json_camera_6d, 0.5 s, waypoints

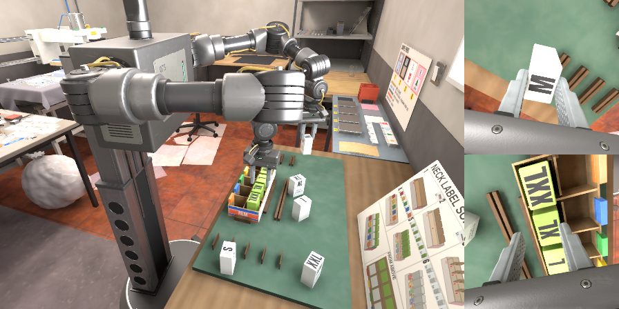R 96 91 860, 1 86 51, -94 -17 30, 42. L 321 -77 1068, 2 86 51, -100 4 -2, 33. Base. Camera 648, -1 -86 -51
{"right": {"position": [0.096, 0.091, 0.860], "rotation": [-0.347, 0.482, -0.805, -0.938, -0.169, 0.303], "gripper": 0.042}, "left": {"position": [0.321, -0.077, 1.068], "rotation": [0.033, 0.510, -0.860, -0.999, 0.035, -0.017], "gripper": 0.033}, "base": [0.000, 0.000, 0.000]}

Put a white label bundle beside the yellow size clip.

{"right": {"position": [0.167, 0.185, 0.707], "rotation": [-0.537, 0.437, -0.722, -0.843, -0.262, 0.469], "gripper": 0.042}, "left": {"position": [0.133, -0.042, 0.974], "rotation": [-0.255, 0.503, -0.826, -0.967, -0.119, 0.227], "gripper": 0.024}, "base": [0.000, 0.000, 0.000]}
